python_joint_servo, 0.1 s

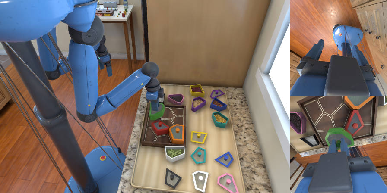R joints 17 -18 138 0 -115 35, 305 -284 132, 8 -3 -100, -78 -62 -4, 16. L joints 0 -20 131 0 -111 0, 300 216 87, 0 0 -100, 0 -100 0, 94. Torso joints 831. Base. Camera -165 -874 882, 42 61 -67, 79 -61 -5
right.servo_j([0.289, -0.317, 2.406, -0.006, -2.003, 0.608])
right.gripper.move(0.016)
left.servo_j([0.000, -0.351, 2.287, 0.000, -1.935, -0.001])
left.gripper.move(0.094)
torso.move(0.831)
base.move(0.000, 0.000, 0.000)

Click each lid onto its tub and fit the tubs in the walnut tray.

right.servo_j([0.271, -0.352, 2.428, -0.001, -2.002, 0.710])
right.gripper.move(0.000)
left.servo_j([0.000, -0.350, 2.285, 0.000, -1.935, -0.001])
